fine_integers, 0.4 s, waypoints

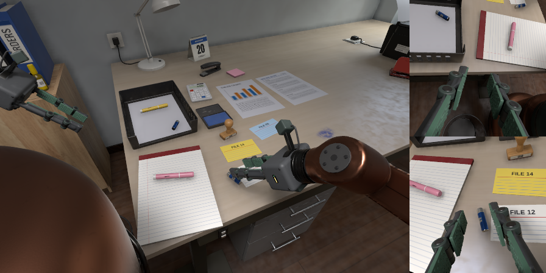R 527 -212 83, 33 65 -68, 89 -45 0, 40. L 443 256 176, 33 -59 -73, -87 -49 0, 35. Camera 163 -265 517, 68 31 -67, 39 -92 -3
52673,-21241,8292,-21771,-13321,-9411,3992,44285,25644,17620,22600,-13322,8935,3472

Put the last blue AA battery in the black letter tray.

53485,-19547,2679,-21379,-13731,-9251,3922,44278,25660,17615,22608,-13319,8940,3471
